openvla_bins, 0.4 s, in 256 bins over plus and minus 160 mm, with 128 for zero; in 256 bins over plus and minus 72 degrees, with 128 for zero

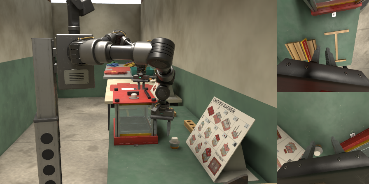R 119 203 1287, -1 98 20, -96 -6 29, 53. L 21 -3 1860, 0 98 20, -96 -6 27, 18. Base. Camera 566, 0 -98 -20

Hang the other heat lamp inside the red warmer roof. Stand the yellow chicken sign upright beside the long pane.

128 128 128 128 128 128 122 128 128 128 128 128 128 43 184 129 132
